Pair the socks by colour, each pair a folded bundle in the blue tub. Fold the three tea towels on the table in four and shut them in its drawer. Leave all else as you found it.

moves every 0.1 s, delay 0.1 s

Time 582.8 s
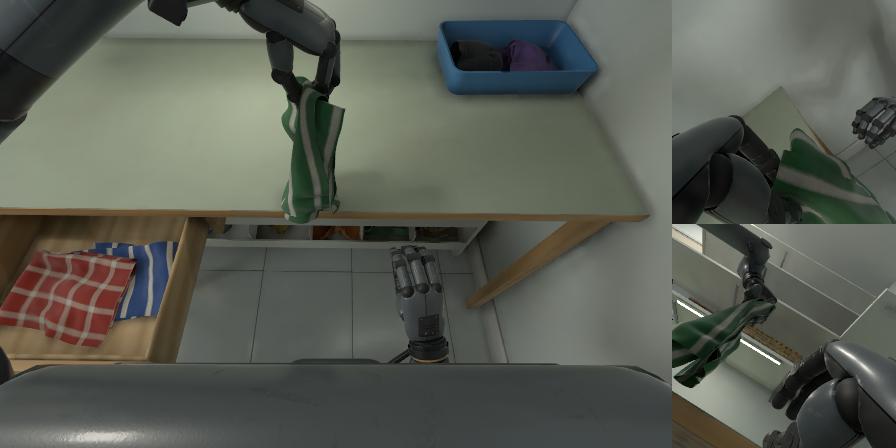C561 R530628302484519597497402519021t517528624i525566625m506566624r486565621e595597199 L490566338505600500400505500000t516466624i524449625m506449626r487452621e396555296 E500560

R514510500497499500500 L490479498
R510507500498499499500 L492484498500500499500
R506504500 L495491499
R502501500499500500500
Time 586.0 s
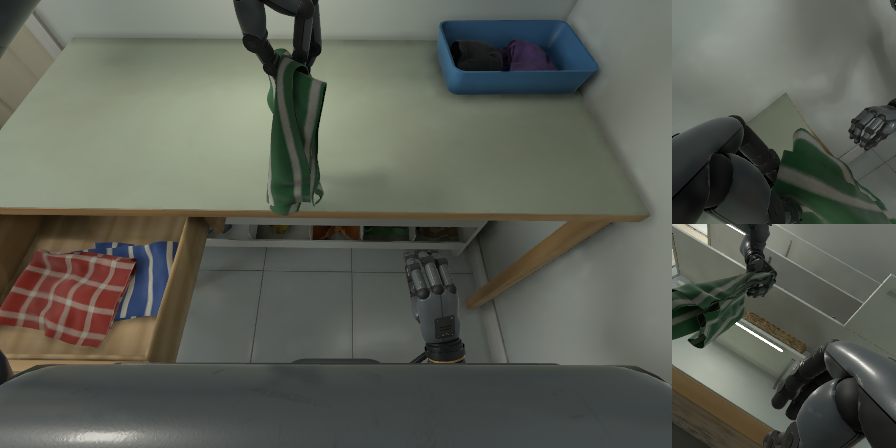C561 R535632302483524596496403524021t517528624i525566625m506566624r486565621e597595199 L486557337506600500400506500000t516466624i524449625m506449626r487452621e395552295 E500560

L500500499
L496500496
L491500491
L483501482500500499500e480499479
L476502474500500498500
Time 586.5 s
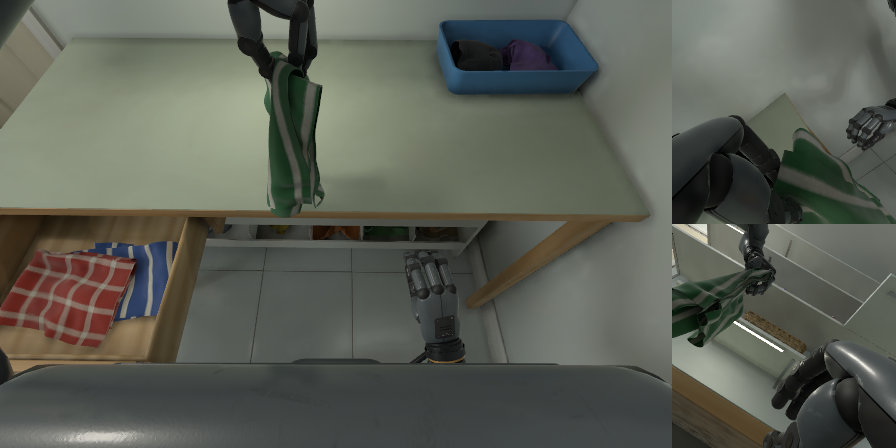C561 R535632302483524596496403524021t517528624i525566625m506566624r486565621e597594199 L482558332506600501400506500000t516466624i524449625m506449626r487452621e390552290 E500560

L474504472499501497500
L474505474499501497500
L475507476499501498500
L476508477499501498500
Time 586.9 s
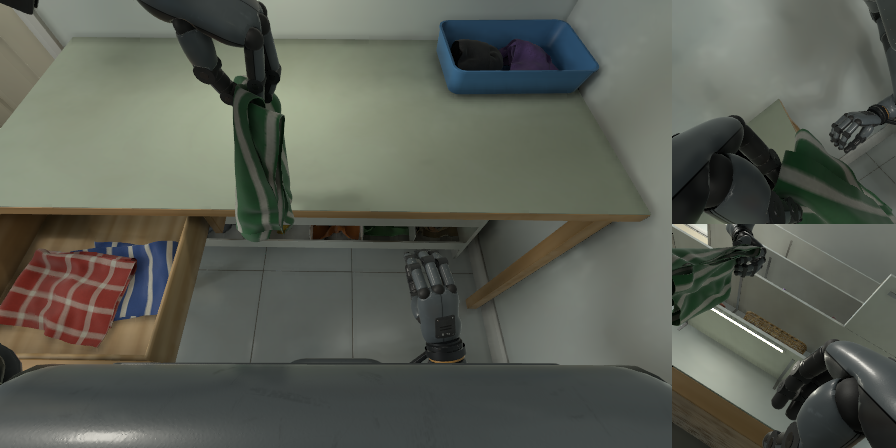C561 R535631302483524596496403524021t517528624i525566625m506566624r486565621e598594199 L472559322510600501400510500000t516466624i524449625m506449626r487452621e380553275 E500560

L476509480500501498500
L476510482500500498500
L477511485499500498500
L478512487499501499500
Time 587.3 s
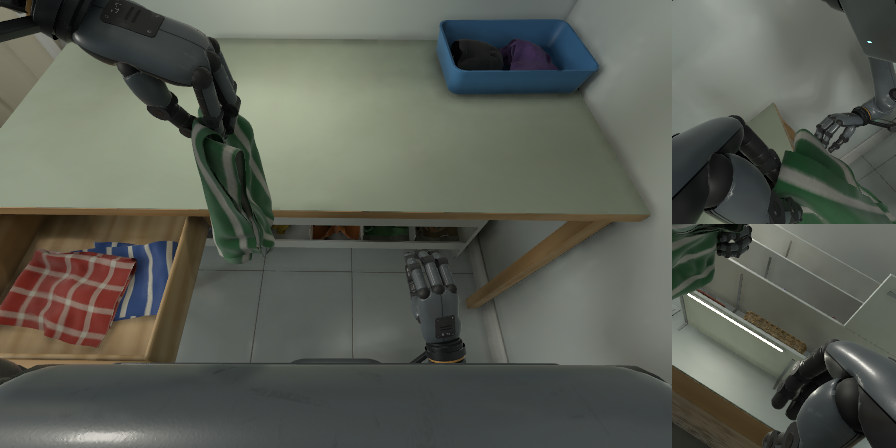C561 R535631302483524596496403523021t517528624i525566625m506566624r486565621e598594199 L461564313513599501401513501000t516466624i524449625m506449626r487452621e374555259 E500560

L479517488
L480522489499501500500
L481527490499502500500
L482530490
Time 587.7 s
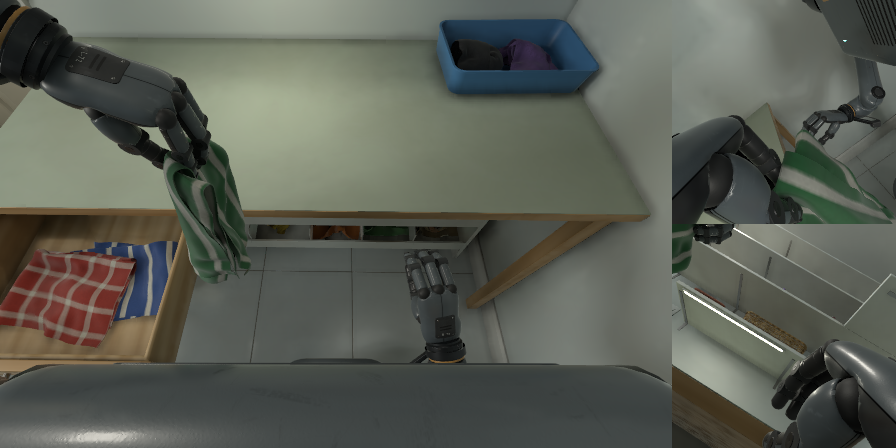C561 R535631302483524596496403524021t517528624i525566625m506566624r486565621e598594199 L452573308514599500401514503000t516466624i524449625m506449626r487452621e373564248 E500560

L483531492500501500500
L483531493
L481529494500501501500
L479526496
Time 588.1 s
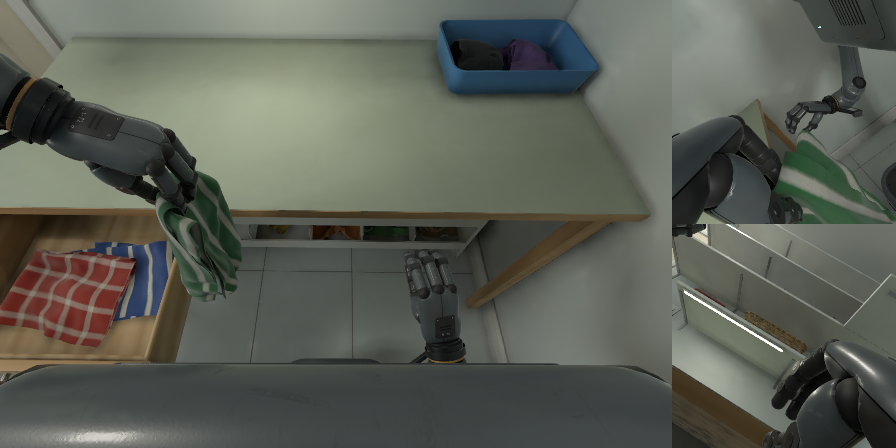C561 R535631302483524596496403524021t517528624i525566625m506566624r486565621e598594199 L446585305515599500401515504000t516466624i524449625m506449626r487452621e375573236 E500560

L477522498500501501500e503505481
L475519499
L472517499
L470516499500500500500
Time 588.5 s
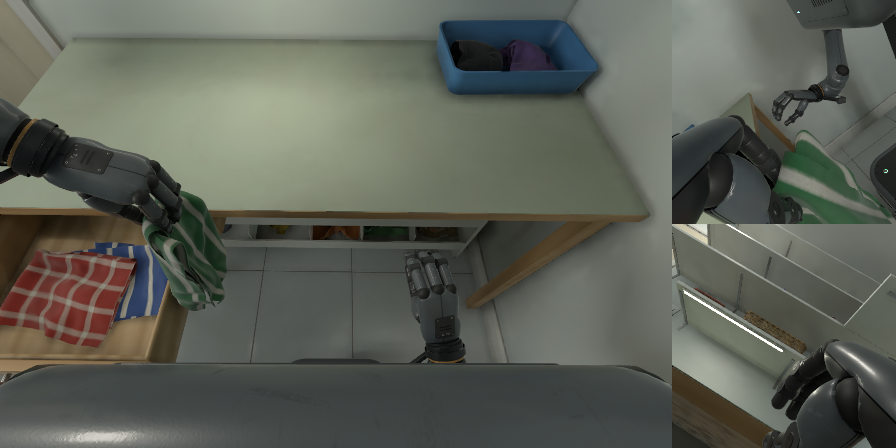C561 R535632302483524596496403524021t517528624i525566625m506566624r486565621e597595199 L433596305514599500401514505000t516466624i524449625m506449626r487452621e377576229 E500560

L469515499
L469514499
L469514499
L469515499
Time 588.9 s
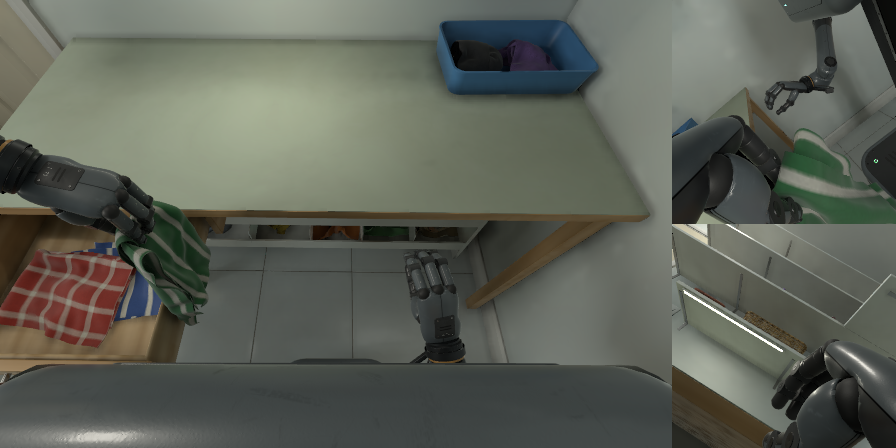C561 R535632302483524596496403524021t517528624i525566625m506566624r486565621e598595199 L419603304514599500401514504000t516466624i524449625m506449626r487452622e379578224 E500560

L469514499
L470514499e500498496
L470514499e499497497
L470514500500499500500
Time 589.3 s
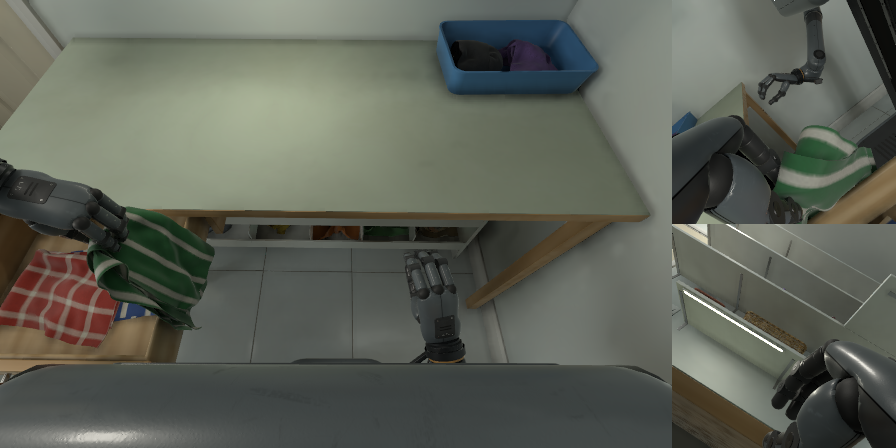C561 R535632302483524596496403524021t517528624i525566625m506566624r486565621e598595199 L408608304514599500401514504000t516466624i524449625m506449626r487452622e379578222 E500560

L469513500
L470513500e496491501
L478509500e494486501
L487505500500499501500e496490500
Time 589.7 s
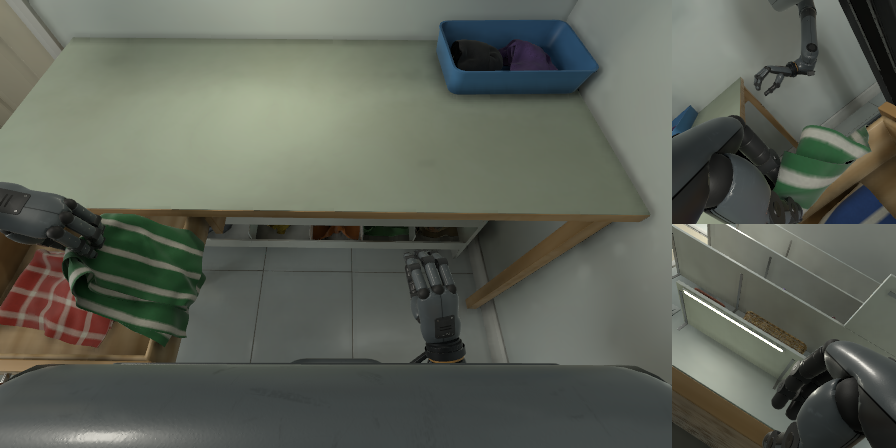C561 R535632302483524596496403524021t517528624i525566625m506566624r486565621e598594199 L395614304515599500401515504000t516466624i524449625m506449626r487452622e378575223 E500560

L494502499e498494499
hold
L500500500
hold
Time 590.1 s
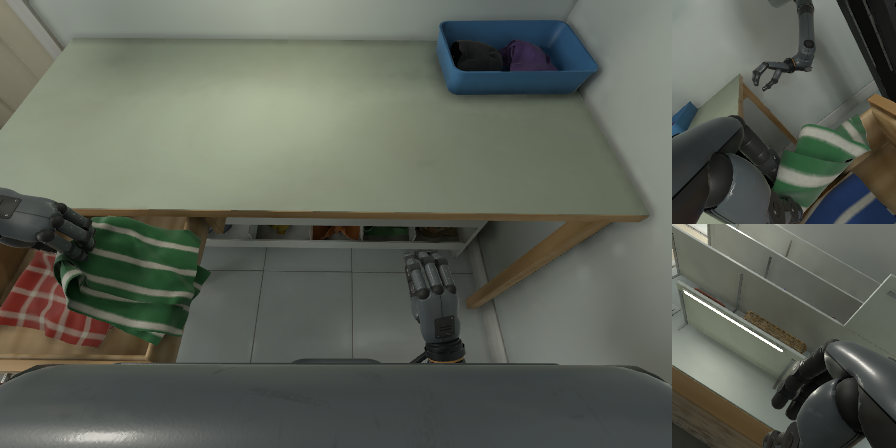C561 R535632302483524596496403524021t517528624i525566625m506566624r486565621e597595199 L392615304514599500401514503000t516466624i524449625m506449626r487452622e377574223 E500560

hold
hold
hold
L501499501
hold
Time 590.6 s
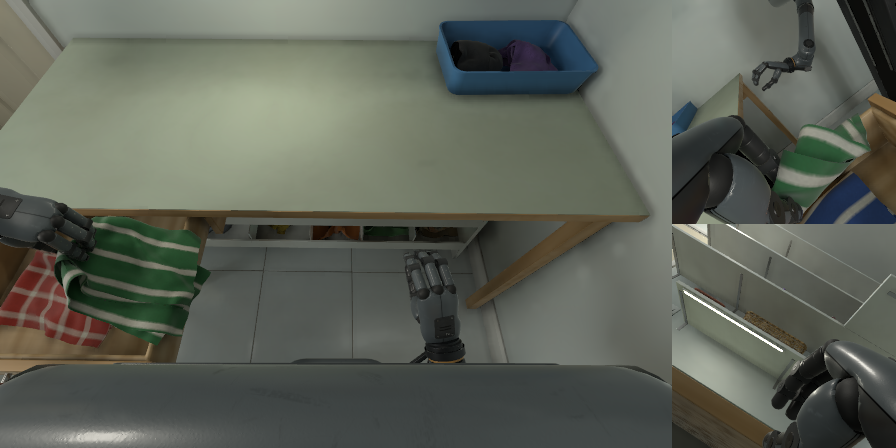C561 R535632302483524596496403524021t517528624i525566625m506566624r486565621e597595199 L392615304514599500401514503000t516466624i524449625m506449626r487452622e377574223 E500560

hold
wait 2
L499500500
L496501500
L492503500
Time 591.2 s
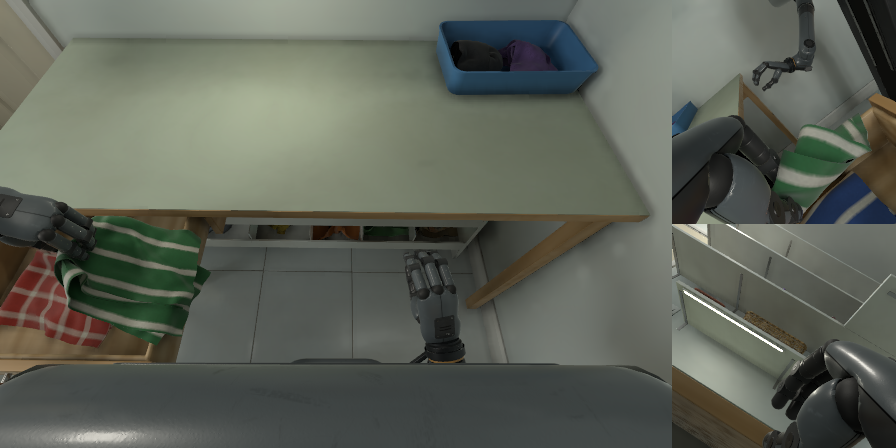C561 R535632302483524596496403524021t517528624i525566625m506566624r486565621e597595199 L391615304514599500401514503000t516466624i524449625m506449626r487452622e377574223 E500560

L485506500
L478509500
L474510501500499500500
L474510501
